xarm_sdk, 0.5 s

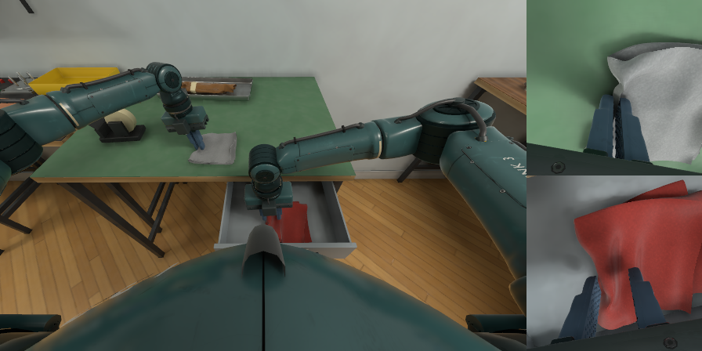R 362 -23 754, -1 -10 -99, 1 -99 10, 30. L 565 203 834, 0 -14 -99, -6 -99 14, 5. Base. Head 0 50. Camera 106 0 1232, 64 0 -77, 0 -100 0
right.set_servo_cartesian([361.8, -23.1, 754.4, 174.2, 0.4, 0.6])
right.set_gripper_position(228)
left.set_servo_cartesian([565.0, 203.5, 834.5, 171.8, -0.4, -3.4])
left.set_gripper_position(38)
base.move(0.0, 0.0, 0.0)
head.move(0.0, 50.0)

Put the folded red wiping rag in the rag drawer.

right.set_servo_cartesian([363.8, -48.9, 771.3, 177.9, 0.2, 0.6])
right.set_gripper_position(205)
left.set_servo_cartesian([564.5, 203.2, 830.5, 172.0, -0.1, -3.4])
left.set_gripper_position(52)
base.move(0.1, 0.0, 0.0)
head.move(0.2, 49.9)
